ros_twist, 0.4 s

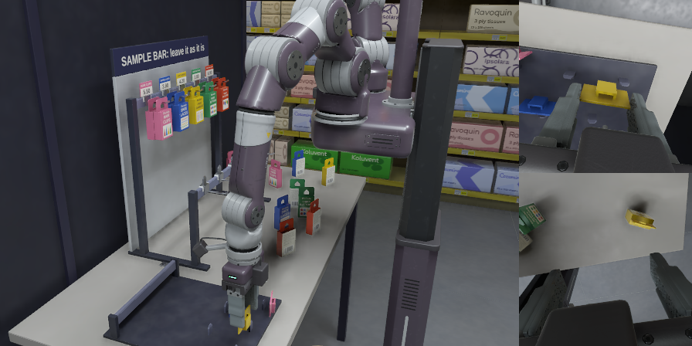R 216 -376 1080, 0 0 -100, -1 -100 0, 94. L 162 529 895, -1 0 -100, 5 100 0, 53. Base. Camera -136 1253 1480, 32 -88 -35, -94 -35 1

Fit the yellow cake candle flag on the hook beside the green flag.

right_twist: {linear: {x: 0.001, y: -0.001, z: -0.001}, angular: {x: 0.00, y: 0.00, z: 0.00}}
right_gripper: {position: 0.094}
left_twist: {linear: {x: 0.093, y: -0.195, z: 0.133}, angular: {x: -0.01, y: -0.01, z: -0.88}}
left_gripper: {position: 0.043}
cmd_vel: {linear: {x: 0.000, y: 0.000}, angular: {z: 0.000}}
